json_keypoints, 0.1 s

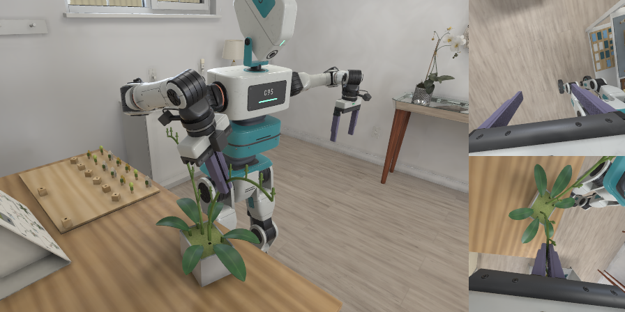R 463 -448 333, 3 33 -94, -31 90 31, 6. L 279 359 218, 0 0 -100, 0 -100 0, 128. Base. Camera 961 -826 713, -70 57 -43, 62 78 2
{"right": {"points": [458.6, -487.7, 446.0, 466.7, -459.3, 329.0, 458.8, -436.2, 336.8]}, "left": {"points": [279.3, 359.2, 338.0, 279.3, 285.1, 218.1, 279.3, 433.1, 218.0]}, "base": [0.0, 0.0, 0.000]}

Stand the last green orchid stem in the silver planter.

{"right": {"points": [459.2, -491.4, 441.9, 466.6, -459.7, 325.9, 460.8, -441.6, 332.3]}, "left": {"points": [279.1, 359.2, 337.8, 279.1, 285.1, 217.8, 279.1, 433.1, 217.8]}}
